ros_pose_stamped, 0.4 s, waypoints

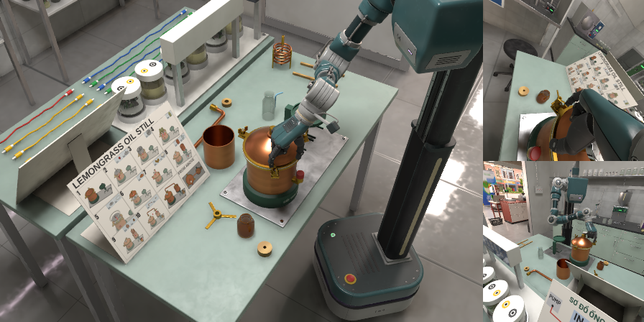R 437 94 221, -1 1 -100, 98 18 0, 46, tips 15 7 125, 15 93 125, 6 43 74, -10 40 66, -22 39 59. Base. Camera 744 1028 1250, -13 -68 -73, -98 20 -1
pose: {position: {x: 0.4370, y: 0.0944, z: 0.2215}, orientation: {x: -0.640, y: -0.768, z: -0.001, w: 0.004}}
gripper: {position: 0.0459}
thumb: {thumb_x: 0.0150, thumb_y: 0.0073, thumb_z: 0.1247}
index: {index_x: 0.0147, index_y: 0.0930, index_z: 0.1245}
middle: {middle_x: 0.0063, middle_y: 0.0432, middle_z: 0.0744}
ring: {ring_x: -0.0098, ring_y: 0.0402, ring_z: 0.0664}
little: {little_x: -0.0216, little_y: 0.0393, little_z: 0.0589}
base: {forward: 0.0000, left: 0.0000, turn_left: 0.000}

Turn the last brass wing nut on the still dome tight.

pose: {position: {x: 0.4205, y: 0.1038, z: 0.2215}, orientation: {x: -0.642, y: -0.767, z: 0.003, w: 0.004}}
gripper: {position: 0.0307}
thumb: {thumb_x: 0.0150, thumb_y: 0.0080, thumb_z: 0.1247}
index: {index_x: 0.0137, index_y: 0.0840, index_z: 0.1253}
middle: {middle_x: 0.0063, middle_y: 0.0432, middle_z: 0.0745}
ring: {ring_x: -0.0099, ring_y: 0.0402, ring_z: 0.0655}
little: {little_x: -0.0207, little_y: 0.0390, little_z: 0.0601}
base: {forward: 0.0001, left: -0.0002, turn_left: -0.001}
